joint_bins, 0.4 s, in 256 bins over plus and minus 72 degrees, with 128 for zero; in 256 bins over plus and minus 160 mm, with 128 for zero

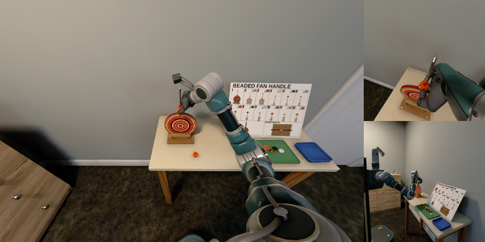R joints 38 40 -8 118 40 -101 60, 559 -230 203, 20 38 -90, 89 -46 1, 12, tips 17 27 106, 18 65 108, 7 43 73, -10 40 65, -21 39 59. Torso joints 527. Base. Head -25 42. Camera 129 -39 555, 67 -31 -67, -42 -91 0

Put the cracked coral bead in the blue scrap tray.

138 130 125 126 133 123 130 0 128 131 127 128 126 127 128 128 125 128 128 126 128 128 126 128 128 128 128 128 128
